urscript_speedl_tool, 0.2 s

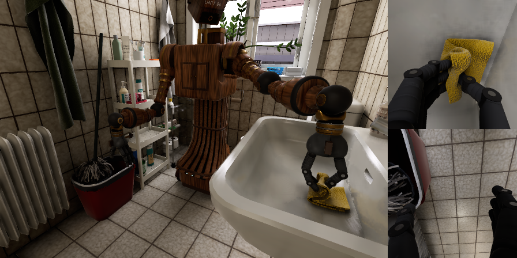R -408 530 952, 0 100 0, 88 0 -48, 126, tips 0 -75 145, 23 74 147, 0 74 147, -23 74 147. L 359 325 451, -1 99 -15, 86 -7 -50, 11, tips 0 15 145, 23 -11 146, 0 -13 147, -23 -11 147. Camera 1011, 0 34 94, 100 -1 0

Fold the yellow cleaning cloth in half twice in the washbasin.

speedl(in_tool([0.000, 0.000, 0.000, 0.00, 0.00, 0.00]), a=5) # right
rq_move(0) # right
set_thumb([0.000, 0.000, 0.000]) # right
set_index([0.000, 0.000, 0.000]) # right
set_middle([0.000, 0.000, 0.000]) # right
set_ring([0.000, 0.000, 0.000]) # right
speedl(in_tool([0.004, 0.010, 0.008, 0.00, 0.00, 0.00]), a=5) # left
rq_move(255) # left
set_thumb([0.000, 0.000, 0.000]) # left
set_index([0.000, 0.000, 0.000]) # left
set_middle([0.000, 0.000, 0.000]) # left
set_ring([0.000, 0.000, 0.000]) # left
